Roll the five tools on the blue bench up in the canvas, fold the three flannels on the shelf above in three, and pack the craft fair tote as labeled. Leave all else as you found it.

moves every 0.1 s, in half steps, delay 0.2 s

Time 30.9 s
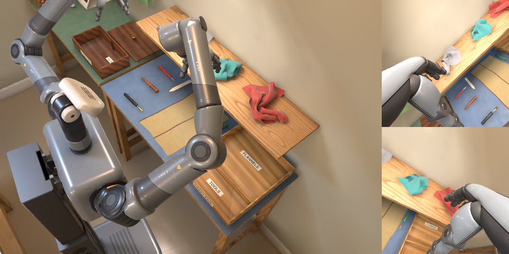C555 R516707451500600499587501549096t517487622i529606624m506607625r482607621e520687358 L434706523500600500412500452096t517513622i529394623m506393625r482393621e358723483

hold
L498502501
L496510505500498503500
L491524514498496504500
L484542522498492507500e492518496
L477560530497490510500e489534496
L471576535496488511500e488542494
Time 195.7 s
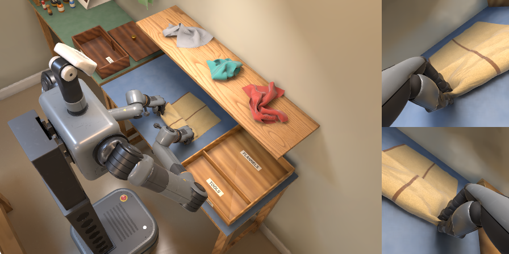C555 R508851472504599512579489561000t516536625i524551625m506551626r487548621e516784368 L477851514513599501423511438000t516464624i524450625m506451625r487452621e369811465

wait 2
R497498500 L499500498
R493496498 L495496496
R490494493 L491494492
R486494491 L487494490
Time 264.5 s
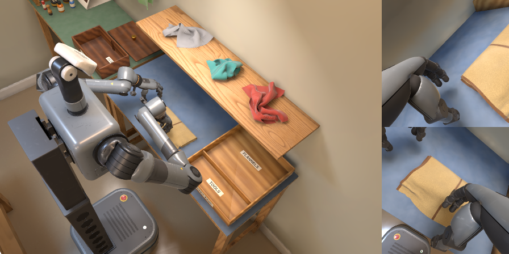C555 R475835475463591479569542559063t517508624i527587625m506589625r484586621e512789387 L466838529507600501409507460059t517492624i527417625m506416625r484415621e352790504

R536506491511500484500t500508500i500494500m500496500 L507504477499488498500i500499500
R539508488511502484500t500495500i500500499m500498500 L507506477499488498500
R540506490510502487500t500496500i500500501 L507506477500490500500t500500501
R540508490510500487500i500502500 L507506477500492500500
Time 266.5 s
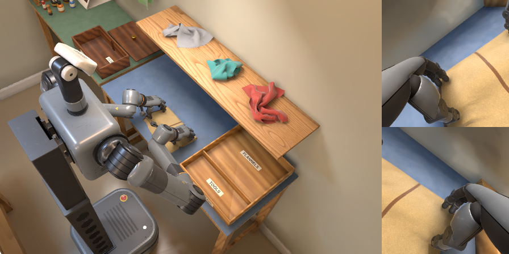C555 R504847470503600509579492561059t517509624i527585625m506585625r484585621e514786366 L472848511510600500422508438060t517492624i527416625m506415625r484415621e359804485

L500504500
hold
L500500500
hold
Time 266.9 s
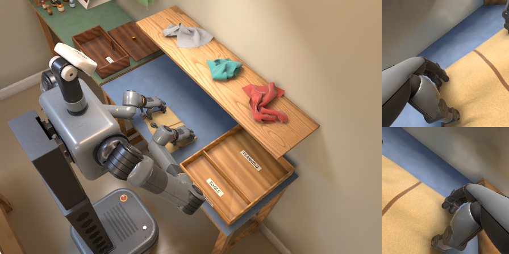C555 R504849470503600509579492561059t517509624i527585625m506585625r484585621e513786366 L472850511510600501422508438060t517492624i527416625m506415625r484415621e359804484

R500500500
hold
R500502500 L500502500
R499506498 L500504500
R499508498 L500508500
R500510500 L500510500
R500510500 L500510500
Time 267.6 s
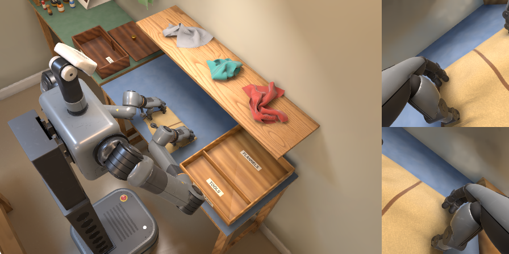C555 R504850470503600509579492561059t517509624i527585625m506585625r484585621e513786366 L473850511510600501422508438060t517492624i527416625m506415625r484415621e359804484

R500510500 L500508500
hold
L500506500
Lt500500499
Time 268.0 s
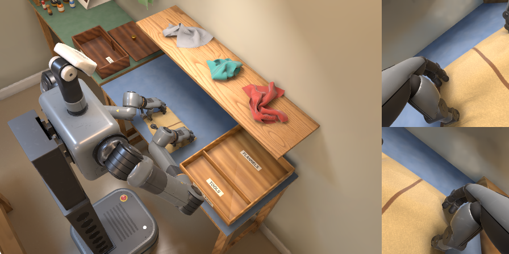C555 R504851470503600509579492561059t517509624i527585625m506585625r484585621e512787366 L472852511510600501422508438060t517491624i527415625m506415625r484415621e360804484

Rt500499500
hold
Lt501500500
Rt500502500i500497500m500497500r500497500 Lt501496500i500503500m500503500r500503500
R502504503t500508500i499491500m500492500r501492500 L504504502t500490501i499508500m500508500r501508500
R506504505t500512500i499488500m500488500r501488500 L505504504t500486501i499512500m500512500r501512500
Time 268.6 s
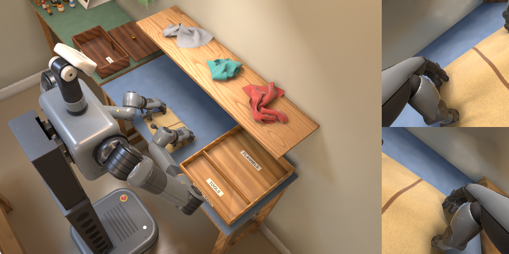C555 R504851470503600509579492561059t517509624i527585625m506585625r484585621e512787366 L473852511510600500422508438060t516492623i527415625m506415625r484415621e360804484

R508504507i499488500m500488500r501488500 L506504505i499512500m500512500r501512500
R509504506t501511500i499493500m500495500r500495500 L508506507t501489500i499507500m500505500r500505500
R509504506t501510500i500495500m500495500r500495500e505494506 L508506507t501496500i499506500m500505500r500505500
R509504506t501503499m500498499r500495500 L506506505t501496499i500503500m500502500r500505500
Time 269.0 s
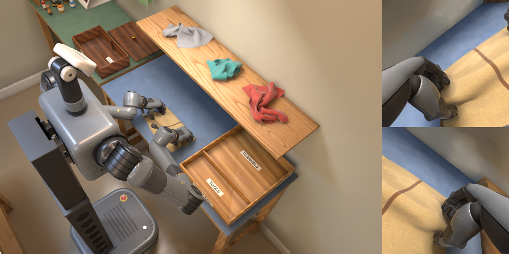C555 R505852471502600509579492561040t516516624i526574625m506572625r485572621e513787367 L474852511510600500422508438039t516483624i526427625m506428625r485428621e361804485

R509504506t501514497i499491498m500494499r501493500 L508506507t501485497i499509498m500505499r501507500
R509504506t502524494i499485497m500491498r501494500 L508506507t502474494i499513497m500508498r501506500
R509504506t502526493i499485496 L508504507t502472493i499514496m500508498
R506502505t502519494i499489497m500493498r500496500 L505502506t502483495i499511497m500507498r500504500
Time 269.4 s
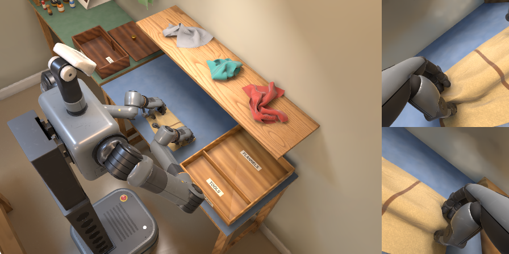C555 R506852472503600509579492561029t517522623i525568624m506568624r486566621e513786368 L475852512510600500422508438027t517476623i525433624m506432624r486433621e362804485

R504500505t501506499i500495500m500495500r500495500 L504502505t500496500i500504500m500504500r500505500
R504500505t500498502i500500501m500498501r500495500 L504502505t499503502i500501501r500505500
R505500504t500496502m500499501r500495500 L504502505t499505502i500500501m500501501r500505500
Rt500497502i500500501m500498501r500495500 Lm500502501r500504500
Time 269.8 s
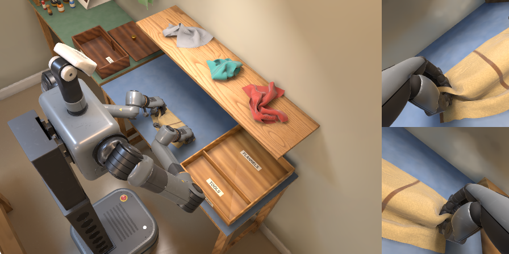C555 R507852473503600509579492561005t518537620i524557623m506560623r486560621e513786369 L476852513510599501422508438004t518462621i525442623m506439623r486440621e363805486

Rt500497501i500501501 Lt499504501i500499501r500503500
Rt500497501 Lt499503501
Rr500498500 Lt500503501i500498501r500502500
Rt500498501i500501501 Lt500502501
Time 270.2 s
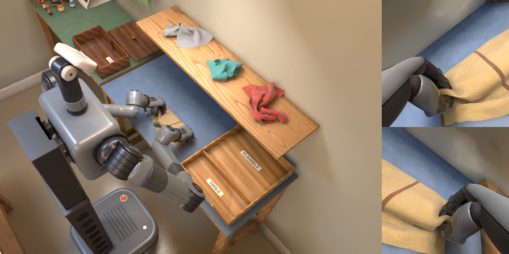C555 R508852473503600509579492561008t517533622i524558623m506558624r487556621e514786369 L476852513510600501422508438008t517466622i525442623m506440624r487444621e363805486

hold
Lt500501501
Rt500502500i500498500m500498500r500499500 Lt500498499i500501500m500501500
Rt501513497i499492498m500495499 Lt501487496i499506498m500504499r500501500
Rt503525491i499486495m500492497r500498500 Lt503475490i499513495m500508497
Rt504532485i499482492m500489495 Lt504469486i499516493m500510496
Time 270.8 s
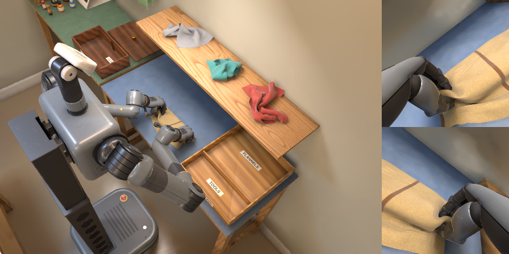C555 R508852473503600509579492561010t517531623i524558624m506558624r487554621e514786369 L476852513510599501422508438011t517469623i525442624m506441624r487445621e363805486

Rt504530486r500497500 Li499515494
Ri499483492m500490496 Lm500509496r500501500
Rm500489496 Lt503473487i499516493m500509496r500502500
Rt504530485i499482492r500498499 Li499517493m500510496
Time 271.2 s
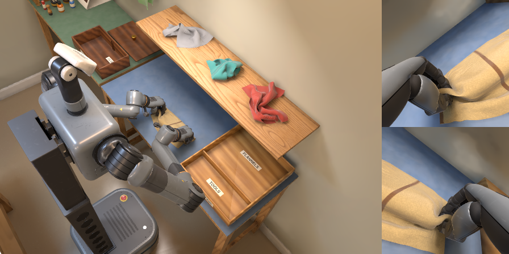C555 R507852473503600509579492561001t517537622i524554623m506555624r487551621e513786369 L476852513510599501422508438001t518462621i524445623m506443623r487446621e363805486

Rm500488495 Lt504472486r500502499
Rt504531485i498481492 Li499518492m500511496
R501500502r500499500 L500500500t504471486r500502500
R501496502t505532484m500488494r500499500 L500498500
R502492503t505533484i498481491m500487494 L501494502i498519492m500511495
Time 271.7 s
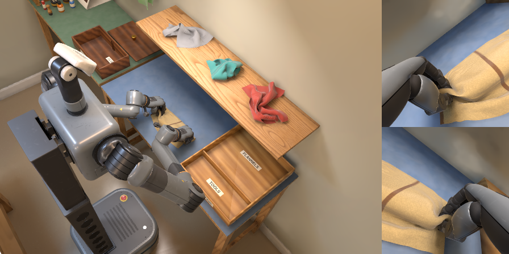C555 R508852473503600509579492561001t517536622i524553624m506554625r487549621e514786369 L476852513510599501422508438000t518462621i524445624m506445624r487449621e363805486

R502486503r500499500 L501488502t504470486r500501500
R501482502 L501484502t504470485
R500482500i498481491m500487494 L500482500t504469485i498520491m500511495r500502500
R500484500 L500482500m500512495
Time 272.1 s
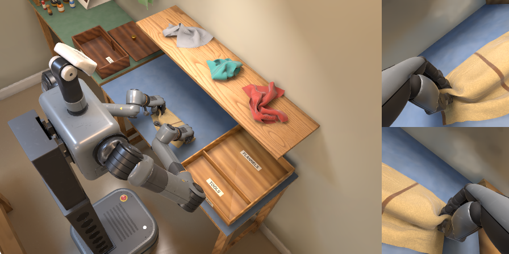C555 R508850473503600509579492561000t517536623i524553624m506554625r487548621e514786369 L476850513510600500422508438000t517462622i524446624m506445624r487450621e363805486

R500484503t505534484 L501482502
R500482503i498480490m500486493 L501482502t504468484
R500482500 L500482500i498521490m500512494r500501500
R500484500t505534483 L500484500
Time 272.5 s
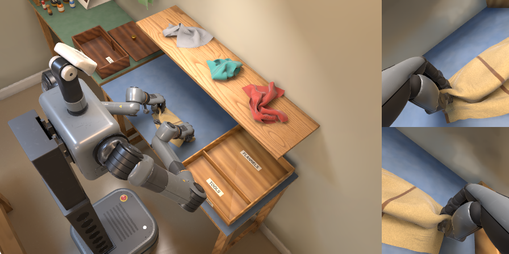C555 R508845473503600509579492561000t516537623i524553624m506554626r487548621e515785368 L476846514510600500422508438000t517462622i524446625m506446625r487452621e363804487

R498488501 L500488500
L500492500t504467484
R500496500
hold
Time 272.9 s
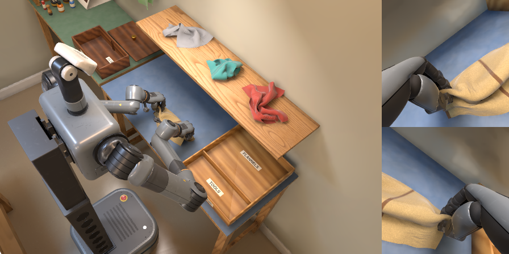C555 R508843473503600509579492561000t516537623i524553624m506554626r487548621e515784368 L476843513510600500422508438000t517462623i524446625m506446625r487453621e363804488

Li498522490m500513494
hold
hold
Lt505466482i498522489m500513493
L500498500
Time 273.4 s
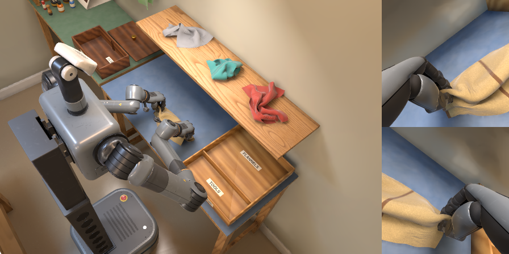C555 R508843474503600509579492561000t516537623i524553624m506554626r487548621e515784368 L476843514510600500422508438000t517462623i524446625m506446626r487453621e363804488

R499496498 L500494500
R499490498e508492504 L500490500
R499484498498500501500 L499486498
R500480500 L499482498m500513493e501496512
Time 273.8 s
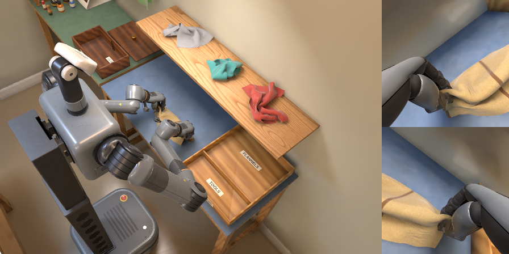C555 R508842473503600509579492561000t516537623i524553624m506554626r487548621e515784368 L477842514510600500422508438000t517462623i524446625m506446625r487453621e363804488

R500480500 L497478500500500503500
R497480500 L497478500
R497478500498500501500 L499478498
R499476498 L499478498
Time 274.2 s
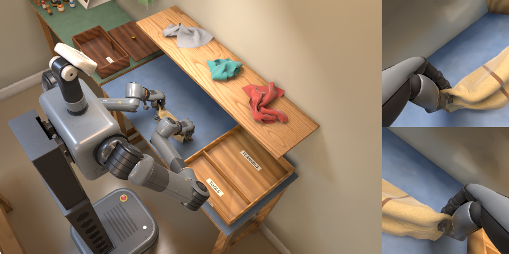C555 R508839473502600508579493561000t516537623i524553624m506554626r487548621e517782369 L476838513509600500422507438000t517462623i524446625m506447625r487453621e364804490

R499476498 L499478498
R499478498 L497480500500500503500
R499480498498500501500 L499480498
R499480498 L500480500
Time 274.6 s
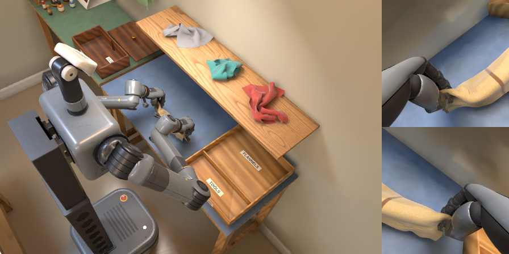C555 R508834473502600508579494561000t516537623i524553624m506554626r487548621e518781368 L476834513508600500422507438000t517462623i524446625m506447625r487453621e364804490

R500482500 L500480500
R500484500 L497484500
R499488498 L499488498
R499494498
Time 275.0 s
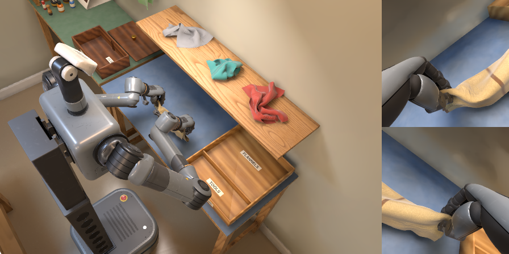C555 R507830473501600507579495561000t516537623i524553624m506554626r487548621e519780369 L476830513508600500422506438000t517462623i524446625m506447625r487453621e365803492

L500498500
hold
hold
hold
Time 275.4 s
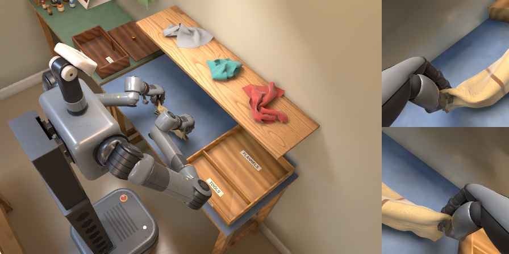C555 R507829473501600507579495561000t516537623i524553624m506554626r487548621e519779369 L476829513508600500422506438000t517462623i524446625m506447625r487453621e365803492

R500492497 L500492497
R504484495 L502484496
R506474491 L504474492
R506468488e511480492 L506468488
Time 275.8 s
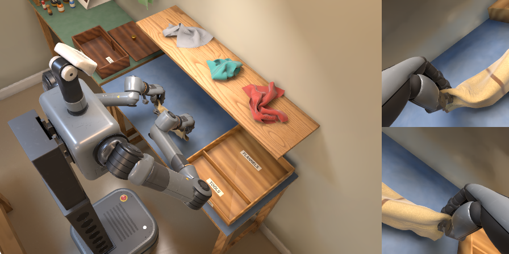C555 R507828473501600507579495562000t516537623i524553624m506554626r487548621e519779368 L476828513507600500422506438000t517462623i524446625m506447625r487453621e366803492

R508464487 L508464487
R511464484 L511464484
R516470478 L516468478
R523478470 L521478469
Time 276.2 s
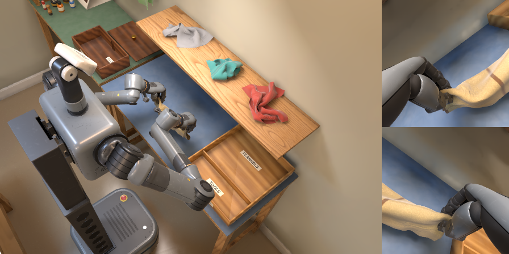C555 R509821470501600507579495562000t516537623i524553624m506554626r487548621e521776366 L477821510508600500422506438000t517462623i524446625m506447625r487453621e369804493

R530486460 L529486458
R537492452 L534494452
R537498447e497456440 L539496448e548508497
R539500445 L540496447e551506494
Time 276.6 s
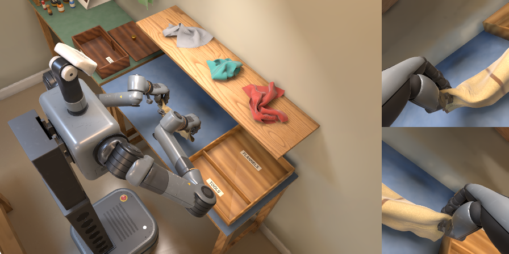C555 R514817463501600507579495561000t516537623i524553624m506554626r487548621e522771359 L483817503508600500422506438000t517462623i524446625m506447625r487453621e376806493

R542498446 L540498447e552506489
R543498445 L540498444e554506485
R542498446 L540498444e552506483
R539498445 L540496447e552504483
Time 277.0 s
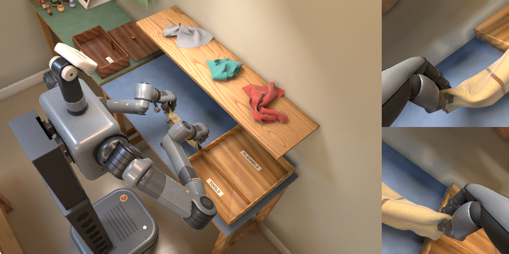C555 R523817452501600507579495561000t516537623i524553624m506554626r487548621e520761345 L491817492507600500422506438000t517462623i524446625m506447625r487453621e387808491

R540498447 L539498448e550502483
R540498447497500500500 L539498448e549498485
R540496447 L539498448e552490503
R539498448500500500500 L539498448e553484510
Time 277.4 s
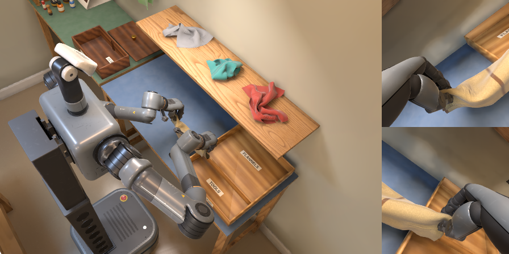C555 R532817440501600507579495561000t516537623i524553624m506554626r487548621e516748334 L500817480507600500422505438000t517462623i524446625m506447625r487453621e398809487

R540498447 L539498445e556480515
R542498446 L539498445e559474518
R537498452 L535498453e553474517
R529498463 L527498462e542482503
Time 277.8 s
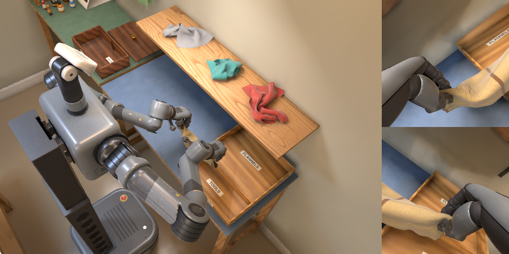C555 R540817428501600506579495561000t516537623i524553624m506554626r487548621e511735328 L509817469507600500422506438000t517462623i524446625m506447625r487453621e409806489

R517498477 L516498478
R509498488 L507498490
L502498496
hold
